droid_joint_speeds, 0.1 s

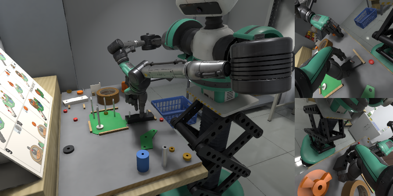R joints 51 76 -43 125 117 -86 -74, 323 -208 67, 0 0 -100, -49 87 0, 43, tips 15 7 118, 15 86 120, 6 44 74, -10 40 66, -22 39 59. L joints 116 44 -113 120 116 -42 -37, 373 8 61, 1 0 -100, 14 99 0, 43, tips 15 -18 124, 24 -76 125, 7 -76 126, -10 -40 66, -22 -39 60. Torso joints 212. Base. Camera 587 643 440, -33 -84 -43, -93 36 -1

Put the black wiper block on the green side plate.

[0.00, 0.00, 0.00, 0.00, 0.00, 0.00, 0.00, 0.60, 0.000, 0.026, -0.035, 0.005, -0.041, -0.060, 0.000, 0.000, 0.000, 0.000, 0.000, 0.000, 0.000, 0.000, 0.000, 0.00, 0.00, 0.00, 0.00, 0.00, 0.00, 0.00, 0.55, 0.000, 0.000, 0.000, 0.000, 0.000, 0.000, 0.000, 0.000, 0.000, 0.000, 0.000, 0.000, 0.000, 0.000, 0.000, 0.000, 0.000, 0.000, 0.00]
